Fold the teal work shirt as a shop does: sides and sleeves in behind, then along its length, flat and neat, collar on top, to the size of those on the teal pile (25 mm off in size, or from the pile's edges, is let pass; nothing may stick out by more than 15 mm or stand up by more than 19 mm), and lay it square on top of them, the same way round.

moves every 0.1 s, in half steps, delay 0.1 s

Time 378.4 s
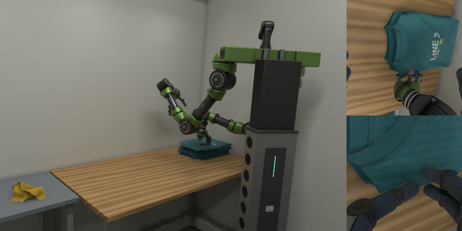C509 R566634764530591530567458561006t500508636i512531647m488531647e636588715 L512569770526591533569458559126t500575646i512426647m488426647e532586700

hold
R503492497t500466510i500496500m500496500
R506484496t500459510i500505500m500505500
R511472494t500456508i500513500m500514500
R518462495t500461501i500522500m500523500
R526450492t500466500i500527500m500527500
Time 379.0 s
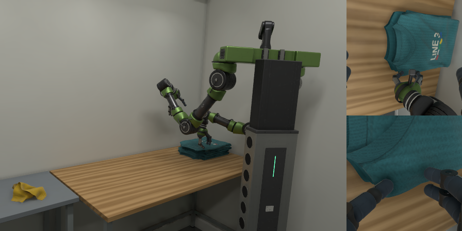C509 R567632764530591530567458561054t500467646i512538647m488538647e636588714 L512569770526591533569458559126t500575646i512426647m488426647e532586700

R531442490t500469499i500524500m500527500
R537438486t500477500i500524499m500520500
R542438484m500514499
R548442482t500492499m500508499
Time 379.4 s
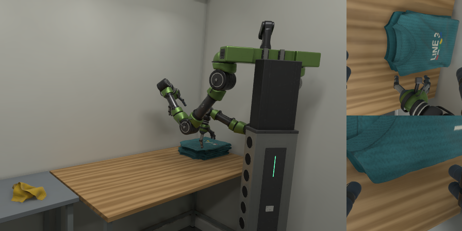C509 R571623762530591530568458561121t500430646i512569647m488568647e639590714 L513569770526591533569458559126t500575646i512426647m488426647e532586700

R552444482
R552454482
R539468487
hold
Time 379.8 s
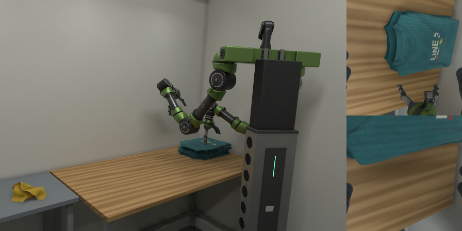C509 R579615760529591530568458561126t500425645i512574646m488574646e642592712 L513569770526591533569458559126t500575646i512426647m488426647e532586700

R511492496
L503498499
hold
hold
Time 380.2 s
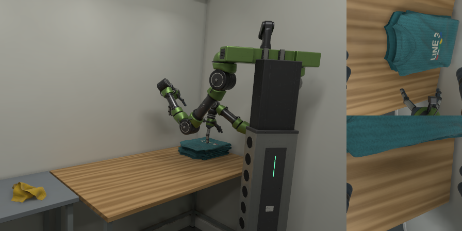C509 R580614759530591530567458561126t500425645i512574646m488574646e642592712 L512569770526591533569458559126t500575646i512426647m488426647e532586700

hold
R503490499e499490502 L503490497e500490500
R503476499e499476502 L503474497e500476500
R501456498e497458501 L503456497e497458501
R501438498e497446503 L503438499e496444505
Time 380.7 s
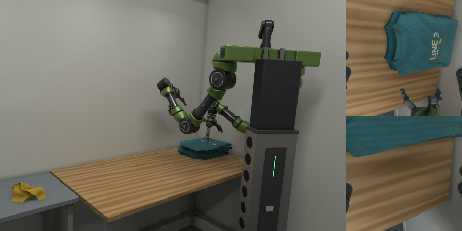C509 R580611759530591530567458561126t500425645i512574646m488574646e642590712 L513566770526591533569458559126t500575646i512426647m488426647e532583700

R502430496e495440502 L503430499e494438504
R503430497e497438503 L503430499e494436504
R503434497e497438503 L503434497e497438503
R503438499e499440502 L503436497e497440501
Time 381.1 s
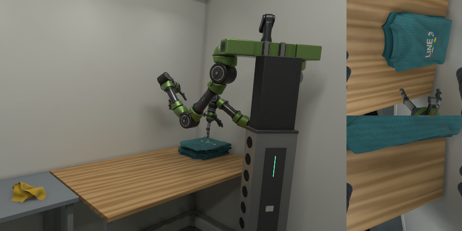C509 R580600759530591530568458561126t500425645i512574646m488574646e642580712 L513556770526591533569458559126t500575646i512426647m488426647e531574701

R503442499e499440502 L503440497e500442500
R503442499e499440502 L503440499e500440500
R503448499e502442501 L503446499e503442497
R503460499e503448497 L503458499e504452495
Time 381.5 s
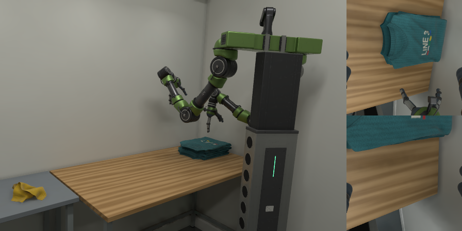C509 R580592759530591530567458561126t500425645i512574646m488574646e642571712 L513547770526591533569458559126t500575646i512426647m488426647e531565701

hold
hold
hold
R503496499
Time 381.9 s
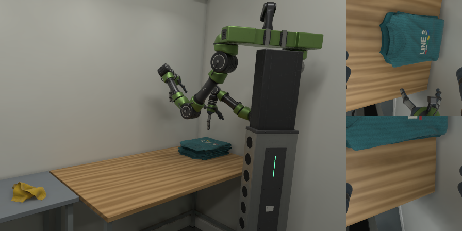C509 R580589759530591530567458561126t500425645i512574646m488574646e642567712 L513544770526591533569458559126t500575646i512426647m488426647e532561700

hold
hold
hold
hold
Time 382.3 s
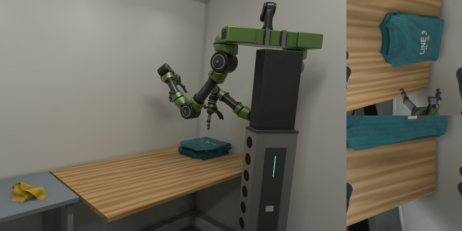C509 R580589759530591530567458561126t500425645i512574646m488574646e642567712 L512544770526591533569458559126t500575646i512426647m488426647e532561700

L503498497
hold
hold
hold
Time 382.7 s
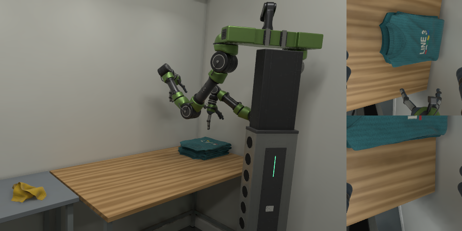C509 R580589759530591530567458561126t500425645i512574646m488574646e642567712 L513544770526591533569458559126t500575646i512426647m488426647e532561700

hold
hold
hold
hold
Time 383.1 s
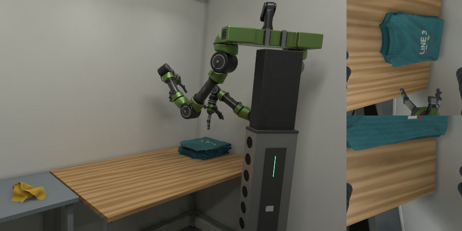C509 R580589759530591530567458561126t500425645i512574646m488574646e642567712 L513544770526591533569458559126t500575646i512426647m488426647e532561700

done
